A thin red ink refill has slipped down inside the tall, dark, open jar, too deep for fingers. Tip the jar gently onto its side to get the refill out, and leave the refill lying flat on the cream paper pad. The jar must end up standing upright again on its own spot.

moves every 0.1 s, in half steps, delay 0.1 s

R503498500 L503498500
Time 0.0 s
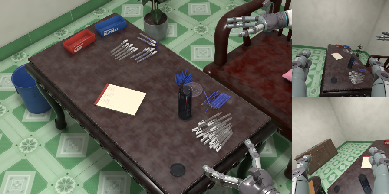C547 R568729548401507488491536593126t500425646i512574647m488574647e702772527 L544743417449510586585487552126t500575645i512426647m488426647e651784341

R501502498 L501502498e499500492
R501512498e498512499 L501512498e496502478
R500524500e497524498 L501524498e495512466
R500534500e495536494 L500536500e491524464
R498544499501500498500e495544489 L500546500501500498500e492532467
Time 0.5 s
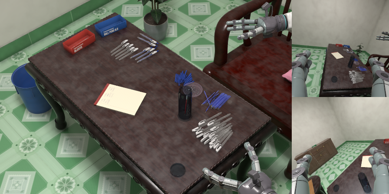C547 R568735549401507488491536593126t500425646i512574647m488574647e701776526 L544748417449510585584487552126t500575645i512426647m488426647e650786335

R500554497e494546481 L501554498e498534472
R503550500500500500500e495546479 L501550498500500500500e499536477
R503542500e493544485 L503544500e494538481
R503538500e493544490 L503540500e491538481
R503538500e493544490 L503538500e492538484
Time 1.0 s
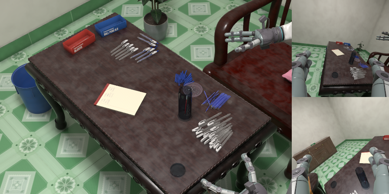C547 R567749548401508488491536593126t500425646i512574647m488574647e700788522 L543762417449510585584486552126t500575645i512426647m488426647e649796329

R502540501e491544489 L501540498500500500500e492540484
R501540498500500500500e489546487 L501540498e491540486
R501542498e488548486 L502542501e491542486
R503538500e488548486 L502540501e491542486
R500544500e490546490 L503538500e491542486
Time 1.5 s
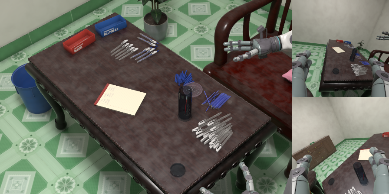C547 R567760548401509488492536593126t500425646i512574647m488574647e698801518 L543774417449511585584486552126t500575645i512426647m488426647e647806325

R494554501500500497500e490544497 L503536500e489542485
R488566499500500493500e490542503 L503536500e488542486
R486576499500500490500e492540504 L503538500e489544487
R484580501500500490500e495538504 L503536500e489542487
R486574502499500492500e494536505 L503530500e488540486
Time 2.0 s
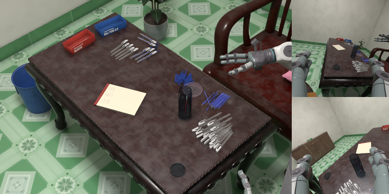C547 R563780548402515488494537593126t500425646i512574647m488574647e696812517 L543785417449511585584486552126t500575645i512426647m488426647e645818321

R490562500500500493500e494532508 L504524501500500503500e485538484
R494546501499500494500e496530512 L504516501e480536480
R497522500500500497500e497518510 L504504501e483520486
R500504500 L503494500e492504494
L506494499e502496501
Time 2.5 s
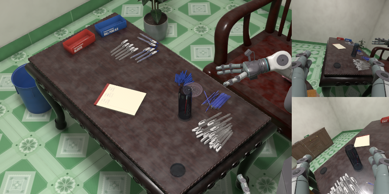C547 R561790549403519488496537593126t500425646i512574647m488574647e695818518 L544788417449510585584487552126t500575645i512426647m488426647e641824317

Le503500502
L500504500
L498502499500500500500
R493512507502498497500t500506500i500494500m500494500 L500500500
R483528517509496491500t500512500i500489500m500489500
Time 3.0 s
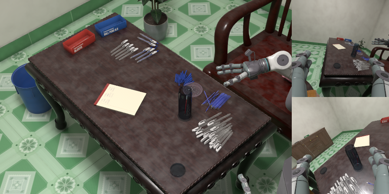C547 R561791549403520487496537593126t500426646i512573647m488573647e695818519 L544789417449510585584487552126t500575645i512426647m488426647e642824317

R470548528515494486500i500489500m500489500
R459562532520494482500t500510499i500489499m500489499
R453572530522492479500t500507500i500489500m500489500
R454576523525492476500t500506500i500496500m500496500
R460570511528492475500t500505500i500495500m500495500
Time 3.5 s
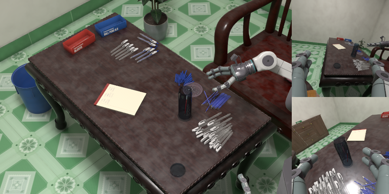C547 R550808556409538486494521598097t500441646i512556647m488556647e689815538 L544789417449510585584487552126t500575645i512426647m488426647e642824317

R470562498526492477500t500499501i500497500m500497500
R480548490522492479500t500510501i500487500m500487500
R486538485518494481500t500501500i500499500m500499500
R493526485515496486500t500504500i500497500m500497500
R498518486511496488500t500498499i500505500m500505500
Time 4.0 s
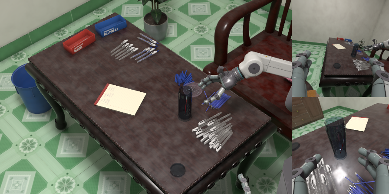C547 R544822555418556490490502599087t500446646i512550647m488550647e684809552 L544789417449510585584487552126t500575645i512426647m488426647e642824317

R501508491507496493500
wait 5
R501496498
hold
hold
R501498498t500502500
R490506497t500507500i500496500m500496500
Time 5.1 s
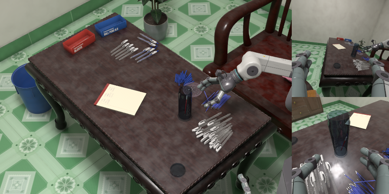C547 R544823553420559490488500599090t500446646i512553647m488553647e683807554 L544789417449510585584487552126t500575645i512426647m488426647e642824317

R474516496
R459522495t500504500
R453522493i500496500m500496500
R449518493i500496500m500496500
R453514493t500501500i500496500m500496500
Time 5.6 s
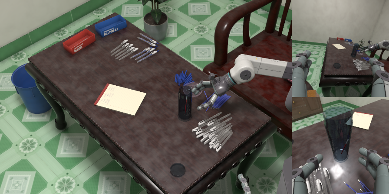C547 R535828552420559490488500599080t500451646i512548647m488548647e673809561 L544789417449510585584487552126t500575645i512426647m488426647e642824317

R457512494t500502500i500496500m500496500
R465508494t500503500i500496500m500496500
R474504496498502499500t500503500i500496500m500496500
R482502497t500503500i500495500m500495500
R491498499t500503500i500495500m500495500
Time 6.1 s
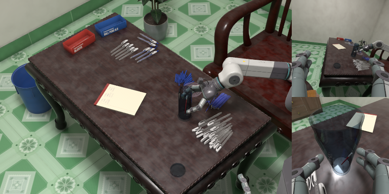C547 R525831551420559491489500599072t500454646i512543647m488543647e664810566 L544789417449510585584487552126t500575645i512426647m488426647e642824317

R498496499t500503500i500495500m500495500
Rt500504500i500495500m500495500
Rt500504500i500495500m500495500
Rt500505500i500495500m500495500
Rt500505500i500495500m500495500
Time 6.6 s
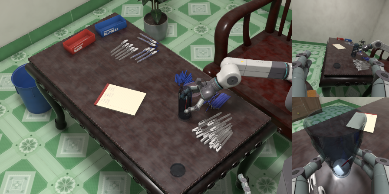C547 R524831551420559491489501599060t500459646i512536647m488536647e664810566 L544789417449510585584487552126t500575645i512426647m488426647e642824317

Rt500505500i500495500m500495500
Rt500505500i500494500m500494500
Rt500500499i500494500m500500499
Rt500506499i500496499m500495499
Rt500513498i500492498m500491498
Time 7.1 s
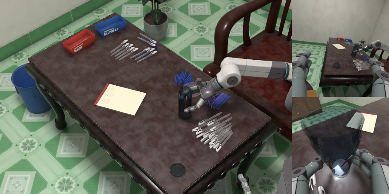C547 R524831551420559491489500599054t500461646i512531647m488533647e664810566 L544789417449510585584487552126t500575645i512426647m488426647e642824317

Rt500520496i500489497m500487497
Ri500488497
Ri500487497m500486497
R501494498
R498478499
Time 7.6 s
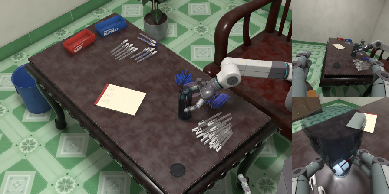C547 R524831551420559491489501599051t500464645i512531647m488532646e664810566 L544789417449510585584487552126t500575645i512426647m488426647e642824317

R494458498499500502500
R485448497490508500500
R477446498482516497500
R471454499477520498500
R470468498474524496500
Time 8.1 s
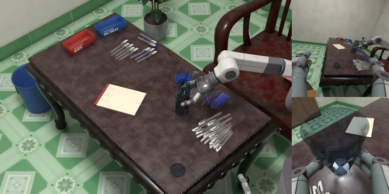C547 R519820551420559491498512599050t500464645i512530647m488532646e656809570 L544789417449510585584487552126t500575645i512426647m488426647e642824317

R469476495471524496500
R466478495472524497500
R465484497472526497500
R461484496471526496500
R457488494471524496500e439508503
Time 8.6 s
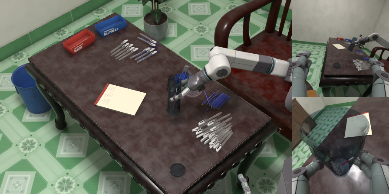C547 R509816550420560494522538590050t500464645i512530647m488532646e643810573 L544789417449510585584487552126t500575645i512426647m488426647e642824317

R455488494472524497500e437510499
R452492495472524497500e436510496
R448494497472524497500e431510492
R445498495472524495500e430514484
R442498495471526496500e426518476
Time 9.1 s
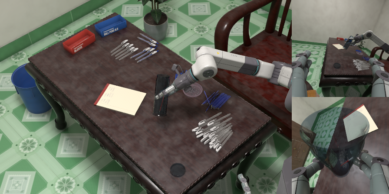C547 R495815549422562496542558570050t500464645i512530647m488532646e626813571 L544789417449510585584487552126t500575645i512426647m488426647e642824317

R437500494472526497500e425520471
R437506494472524497500e426522466
R435506495472524497500e425520461
R433508494471524496500
R430510494471526496500
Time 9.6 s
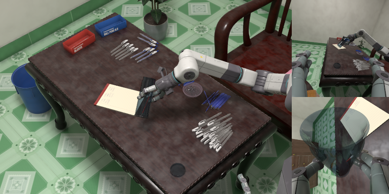C547 R477817548423564497558571541050t500464645i512530647m488532646e607818562 L544789417449510585584487552126t500575645i512426647m488426647e642824317

R430512494472526497500
R427514495472526497500
R427514495472526497500
R427516495471524496500
R430518494471524496500e431492445
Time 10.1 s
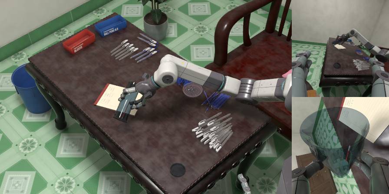C547 R457822547425566497566575507050t500464645i512530647m488532646e589818551 L544789417449510585584487552126t500575645i512426647m488426647e642824317

R430520494472526497500
R433520494472526497500
R436520496472526497500e442464471
R439520496472526497500e446452483
R445518497472524497500e448448487
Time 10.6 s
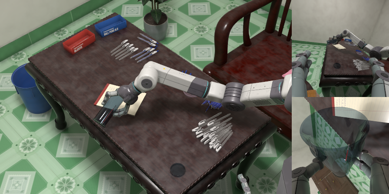C547 R438829545427568497566570472050t500464645i512530647m488532646e573811541 L544789417449510585584487552126t500575645i512426647m488426647e642824317

R450516498472524497500e450446484
R460514498477522498500e456450483
R467510498480518498500e461456479
R478508499484514498500e468464479
R485506497488510499500e475470484
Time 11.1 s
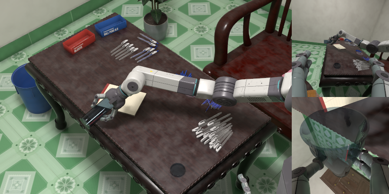C547 R427834545428570495560559446050t500464645i512530647m488532646e564799537 L544789417449510585584487552126t500575645i512426647m488426647e643824317

R494498498494506501500e484478491
hold
hold
R504496501500500500500
hold
hold
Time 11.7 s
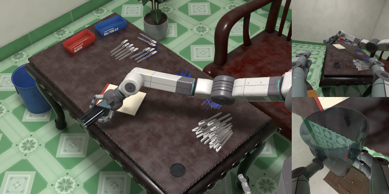C547 R426834545428569495559557443050t500464645i512530647m488532646e563798537 L544789417449510585584487552126t500575645i512426647m488426647e643823317

hold
R504492501
hold
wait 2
R505508506490496507500
R509518511481494516500
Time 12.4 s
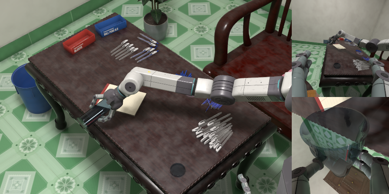C547 R426834545428569495559557443050t500464645i512530647m488532646e563798537 L544789417449510585584487552126t500575645i512426647m488426647e643823317

R511522515478496521500
R512510511478498524500
R515502511481500523500
R513498509483500520500
R511492508484500518500
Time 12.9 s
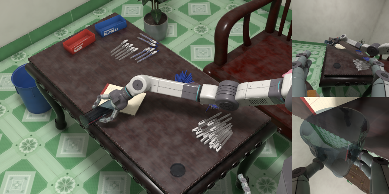C547 R428838548417552481550556434050t500464645i512530647m488532646e570809537 L544789417449510585584487552126t500575645i512426647m488426647e643823317

R511488505484500515500
R509486504487500515500
R509486504489500512500
R509490504491500509500
R505488504494500508500
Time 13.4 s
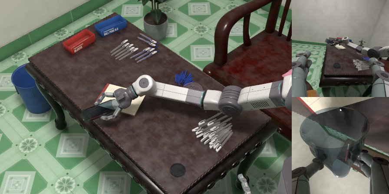C547 R430836550411538475543553427050t500464645i512530647m488532646e572813535 L544789417449510585584487552126t500575645i512426647m488426647e643823317

R506492502494500508500
R506494502495500506500
R506492502496502505500
R504490501496502505500
R504492501495500504500
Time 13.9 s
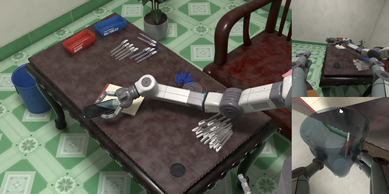C547 R431834551409532474540552425050t500464645i512530647m488532646e573815534 L544789417449510585584487552126t500575645i512426647m488426647e643823317

R504492501495500504500
R504492501496500505500
R504492501496500505500
R504494501
R504494501498500503500
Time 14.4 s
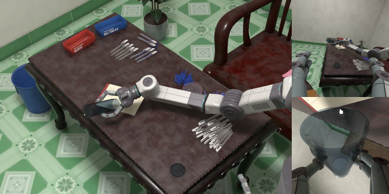C547 R431833551408528473538551423050t500464645i512530647m488532646e573816533 L544789417449510585584487552126t500575645i512426647m488426647e643823317

R504494501
hold
hold
R510488497507496500500
R515480496516492502500
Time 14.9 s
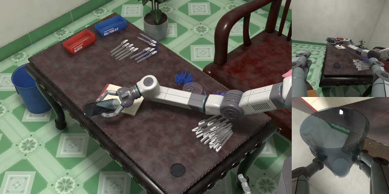C547 R432833551408527472538551423050t500464645i512530647m488532646e574816533 L544789417449510585584487552126t500575645i512426647m488426647e643823317

R522474496524488505500
R531472495528486505500
R538470495534484505500
R541468495534484505500e525514520
R544468497534482505500e525514520
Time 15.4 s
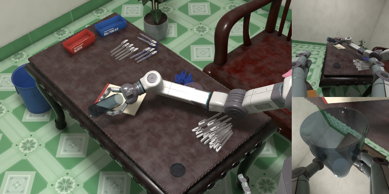C547 R439827550410531469544569443050t500464645i512530647m488532646e581820538 L544789417449510585584487552126t500575645i512426647m488426647e643824317

R548472498534482505500e530512524
R551470497535482506500
R554470497534482507500
R556474498534484505500
R557476499534484505500
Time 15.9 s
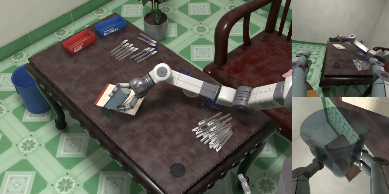C547 R452821549414537466547585475050t500464645i512530647m488532646e592823547 L544789417449510585584487552126t500575645i512426647m488426647e642824317

R559476501534482505500
R560478499534482505500
R560478499533482506500
R562480500534482507500e541498525
R562484503535484506500e541496525
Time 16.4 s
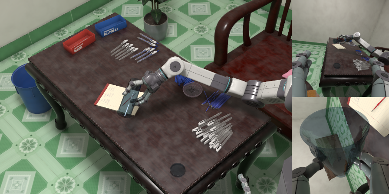C547 R467816549417544466544589510050t500464645i512530647m488532646e605823556 L544789417449510585584487552126t500575645i512426647m488426647e642824317

R560484502534484505500e542492528
R559486501534484505500e541490529
R559488501534482505500
R559490501534482505500
R556490501534484505500
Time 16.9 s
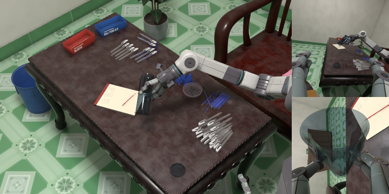C547 R483813550420551469536582544050t500464645i512530647m488532646e618820564 L544789417449510585584487552126t500575645i512426647m488426647e642824317

R556494501534484505500
R553494501534484505500
R552496500534482505500e541488512
R549498501534482505500e539492508
R549500501535484506500
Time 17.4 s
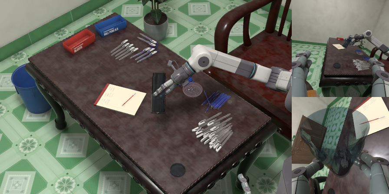C547 R498813550422557474523565572050t500464645i512530647m488532646e631816568 L544789417449510585584487552126t500575645i512426647m488426647e642824317

R546504501534484505500
R544504500534484505500
R542504500534484505500
R539506501534484505500
R536508499534482505500
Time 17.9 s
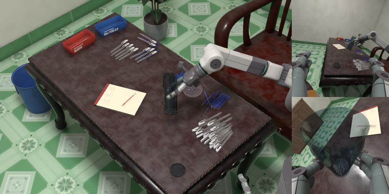C547 R509815551422560481508539592050t500464645i512530647m488532646e643814570 L544789417449510585584487552126t500575645i512426647m488426647e642824317

R536512499535482506500
R534514500534484505500
R534518500532486503500
R534524500529486504500
R534536500522490504500
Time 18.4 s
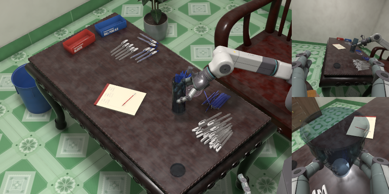C547 R518819551422562489493509599050t500464645i512530647m488532646e654812568 L544789417449510585584487552126t500575645i512426647m488426647e642824317

R530544499513494502500e538514475
R520542500
R510532500
R506520499500500500500
R504512498
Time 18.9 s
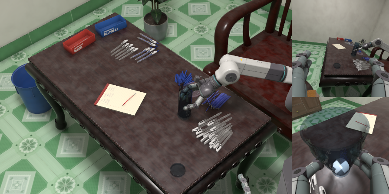C547 R523830551422562491489500599050t500464645i512530647m488532646e661815563 L544789417449510585584487552126t500575645i512426647m488426647e642824317

hold
hold
hold
hold
R500498500
hold
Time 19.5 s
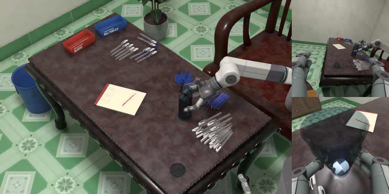C547 R523831551422562491489500599050t500464645i512530647m488532646e661815563 L544789417449510585584487552126t500575645i512426647m488426647e642824317

hold
R501498498
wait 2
Rt500513498i500490498m500489498
Rt500504499i500497499m500496499
Rt500499500i500501500m500501500
Rt500499500m500501500
Rt500499500i500502500m500502500
Rt500498500i500503500m500502500
Rt500495500i500508500m500507500
Rt500488500i500514500m500512500
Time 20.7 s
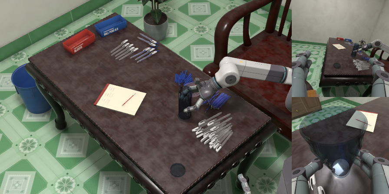C547 R523832551422562491489500599056t500461645i512533647m488535646e661815563 L544789417449510585584487552126t500575645i512426647m488426647e642824317

Rt500491500
Rt500495500
hold
hold
R503496500
R514494501
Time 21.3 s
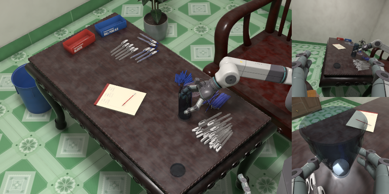C547 R523832551422562491489500599077t500452645i512546647m488546646e661815563 L544789417449510585584487552126t500575645i512426647m488426647e642824317

R530490502
R548480505
R560466506
R570450509
R575438509
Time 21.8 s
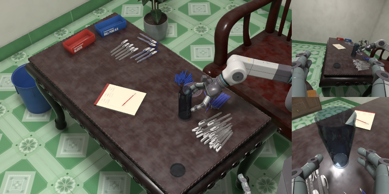C547 R534826553422562491489500599077t500452645i512546647m488546646e673813557 L544789417449510585584487552126t500575645i512426647m488426647e642824317

R569436508
R560440506
R545452506
R528466503
R514480501
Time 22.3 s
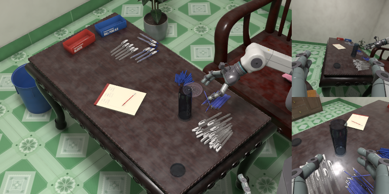C547 R550812554422562491489500599077t500452645i512546647m488546646e682811551 L544789417449510585584487552126t500575645i512426647m488426647e642824317

hold
hold
hold
hold
hold
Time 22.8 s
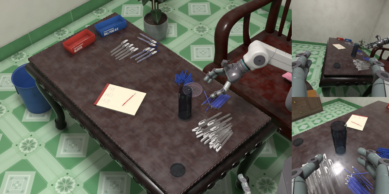C547 R551811554422562491489500599077t500452645i512546647m488546646e683811551 L544789417449510585584487552126t500575645i512426647m488426647e642824317

hold
hold
hold
hold
hold
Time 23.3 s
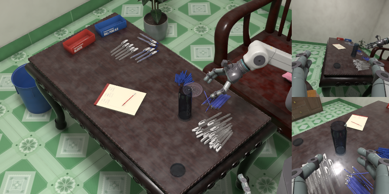C547 R551811554422562491489500599077t500452645i512546647m488546646e683811551 L544789417449510585584487552126t500575645i512426647m488426647e642824317

done
